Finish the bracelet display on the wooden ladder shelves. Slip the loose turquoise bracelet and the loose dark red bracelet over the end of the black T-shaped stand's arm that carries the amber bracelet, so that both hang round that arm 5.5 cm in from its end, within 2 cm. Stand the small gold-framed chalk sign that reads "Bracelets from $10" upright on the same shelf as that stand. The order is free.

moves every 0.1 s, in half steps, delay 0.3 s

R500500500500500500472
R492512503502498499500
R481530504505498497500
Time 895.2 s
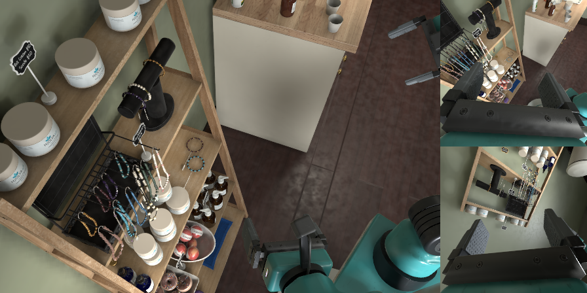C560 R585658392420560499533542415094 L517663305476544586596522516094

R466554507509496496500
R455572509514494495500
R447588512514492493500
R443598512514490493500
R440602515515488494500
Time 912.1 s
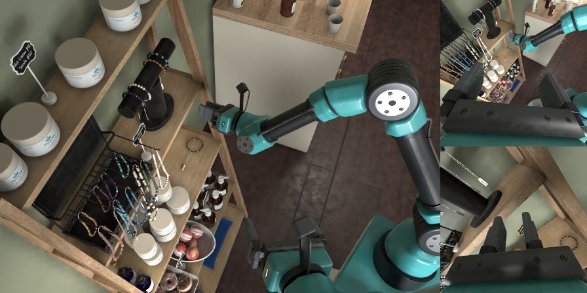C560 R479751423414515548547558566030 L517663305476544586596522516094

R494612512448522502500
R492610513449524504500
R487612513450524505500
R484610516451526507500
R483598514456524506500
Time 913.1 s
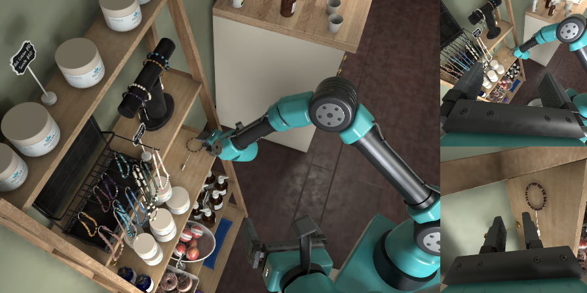C560 R475808429432556548549583474030 L517663305476544586596522516094

hold
R500500500
R498502501
R488514511
R476528521
R469538529498502501500
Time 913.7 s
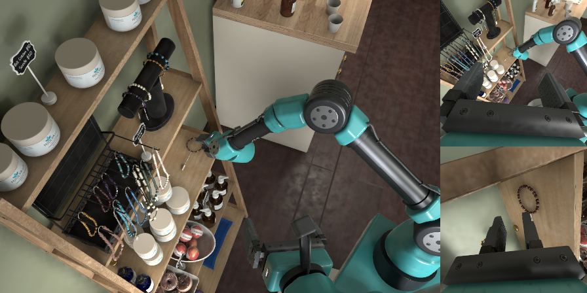C560 R474812429433558547547582467030 L517663305476544586596522516094

R466538528
R473532524
R478524518
R483518514501500502500
R487516509
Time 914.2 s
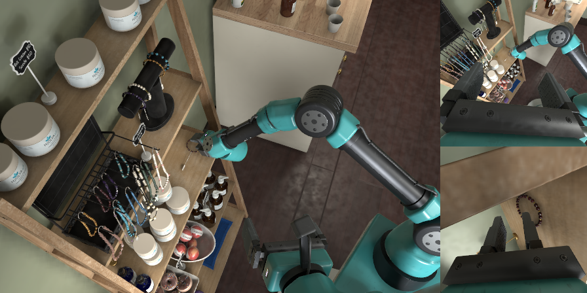C560 R467820435434558547547582466030 L517663305476544586596522516094

R505510497
R523508484
R539508476499500498500
R546508471
R547508470
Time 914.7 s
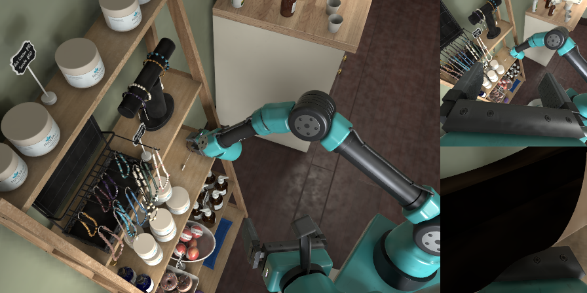C560 R464824438433557548546582467029 L517663305476544586596522516094

R548508467
R549508469
R549508469
R542510473
R536506478499502498500
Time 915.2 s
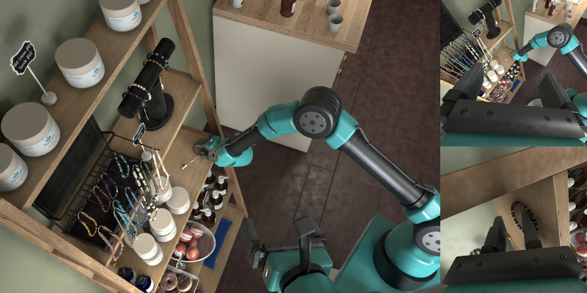C560 R474824432433556548546583468029 L517663305476544586596522516094

R523496484504502502500
R515484490510502508500
R514482488519504514500
R519488485524504517500
R525496480525502522500
